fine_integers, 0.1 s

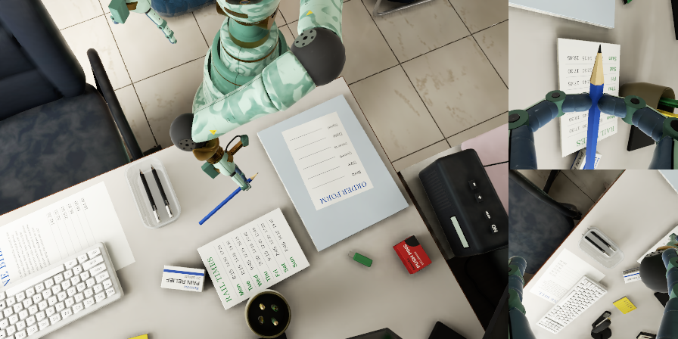R 356 -37 403, 0 0 -100, 0 100 0, 83, tips 0 -50 96, 0 49 97. L 476 182 164, 12 67 -73, 57 55 61, 3, tips 0 8 84, 0 -6 85. Camera 667 266 979, -26 -10 -96, -36 93 0
35621,-3739,40270,4,-31396,32,8320,0,-4951,9645,0,4898,9687,47565,18247,16439,-9103,-26667,-11028,278,0,791,8415,0,-576,8467

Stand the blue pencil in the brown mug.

35589,-3735,40301,4,-31401,41,8320,0,-4950,9645,0,4898,9687,50028,20189,18705,-11185,-24655,-13007,0,0,165,8028,0,555,7656
